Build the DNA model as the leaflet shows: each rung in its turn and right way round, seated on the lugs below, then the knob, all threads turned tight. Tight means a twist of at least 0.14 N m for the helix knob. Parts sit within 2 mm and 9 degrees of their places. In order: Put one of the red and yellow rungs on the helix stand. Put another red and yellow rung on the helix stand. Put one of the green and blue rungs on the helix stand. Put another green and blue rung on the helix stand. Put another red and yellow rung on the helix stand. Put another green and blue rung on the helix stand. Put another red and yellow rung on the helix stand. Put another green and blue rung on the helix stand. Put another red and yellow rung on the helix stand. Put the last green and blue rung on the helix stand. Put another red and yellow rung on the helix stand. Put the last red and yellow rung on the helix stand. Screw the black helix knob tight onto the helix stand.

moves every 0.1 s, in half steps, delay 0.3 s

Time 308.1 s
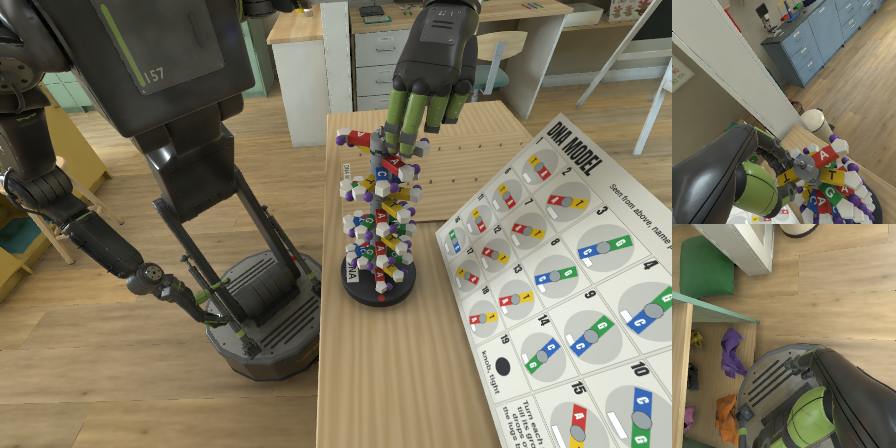C545 R407689364569548554497577436096t515488623i521606624m504606625r487607622l472604602e335587377 L516551336490599499535504594011t514466623i524440625m506440625r490457556l478458551e534523430

L500500503498492499500
L500500500500502500500
L500500497500510500500
L500500497500510500500
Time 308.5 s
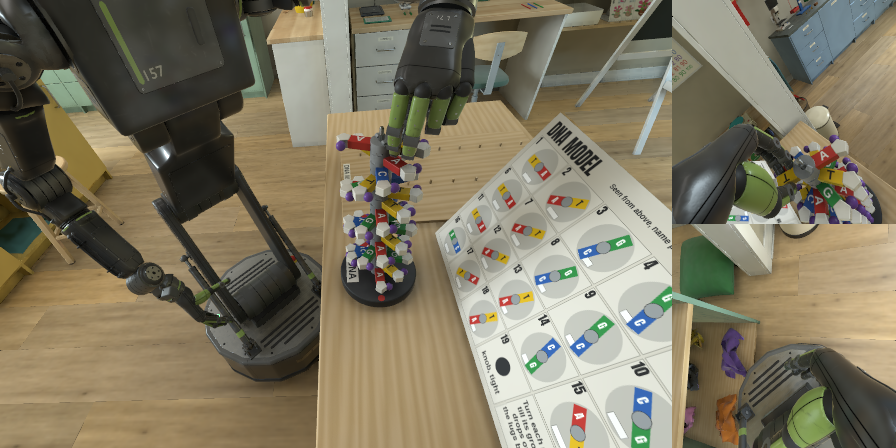C545 R407689364570548554497577436096t515488623i521606624m504606625r487607622l472604602e335586377 L516552336490599499528504596011t514466623i523440625m506440625r490457556l478458551e535522432

hold
hold
Lt502487496i499507498m500507497
Lt501496499i500503499m500502499
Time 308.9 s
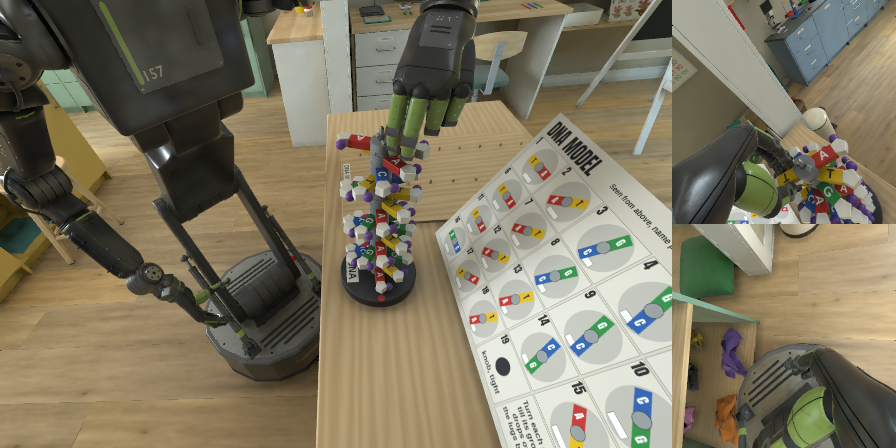C545 R407689364569548554497577436096t515488623i521606624m504606625r487607622l472604602e335586377 L516552336490599499532504595011t514466623i523440625m506440625r490457556l478458551e535522431

Lt500501500i500499500m500499500
Lt500502500i500498500m500497500
hold
Li500499500
L499496502t500505500i500495500m500494500r500501501l500500501
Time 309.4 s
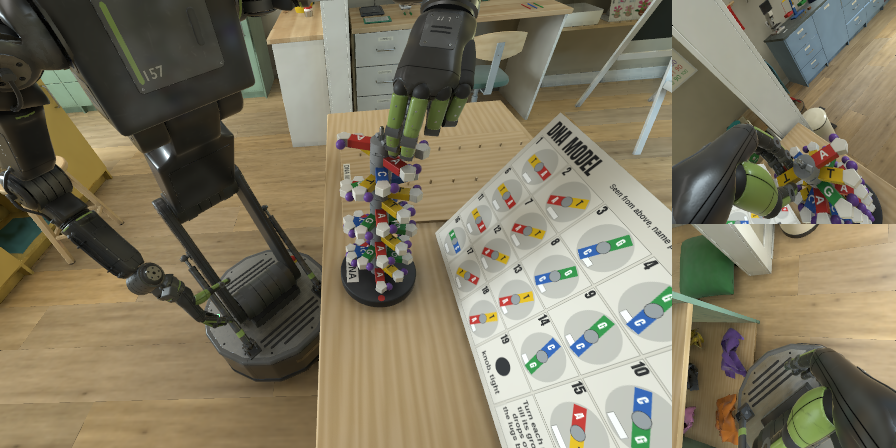C545 R407689364569548554497577436096t515488623i521606624m504606625r487607622l472604602e335586377 L516552336490599499532504595013t515467624i524439625m506439625r490457556l478458551e535522431

L502478501t500506500i500494500r500502503l501502503
L507458498500498500500r500503504l501503504
L522448493501494498500t500503500i500497500r500501506l500501504
L536452489501488498500t501507500i500494500m500494500l500500503
